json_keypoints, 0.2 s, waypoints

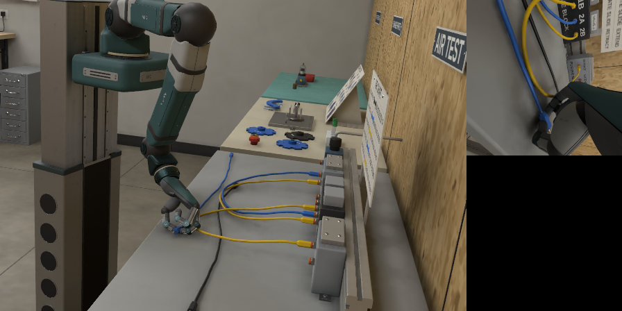R 358 -184 0, 9 -58 -81, 99 15 0, 0, tips 18 36 105, 19 59 107, 6 41 64. Base. Camera 979 -1271 582, -39 88 -28, 90 43 9
{"arm": {"points": [347.6, -114.7, 97.3, 348.2, -185.5, 0.0, 367.9, -182.4, -0.1], "thumb": [18.0, 36.2, 105.3], "index": [18.6, 58.7, 106.9], "middle": [5.6, 41.4, 64.4]}, "base": [0.0, 0.0, 0.000]}

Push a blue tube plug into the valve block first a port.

{"arm": {"points": [347.4, -114.9, 94.2, 347.2, -186.2, -2.9, 367.0, -183.1, -3.1], "thumb": [20.1, 56.0, 92.0], "index": [22.6, 37.7, 93.8], "middle": [5.3, 40.6, 63.5]}}
